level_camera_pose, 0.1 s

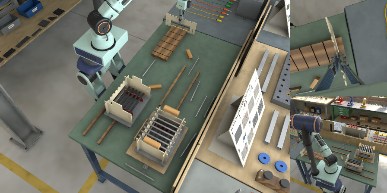R 257 1134 1467, 0 100 0, 50 0 87, 4. Base. Camera 1231, 0 82 58, 100 0 0
R564783617500600500550500587004 B500500500

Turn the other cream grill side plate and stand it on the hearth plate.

R563771614501600501552499585000
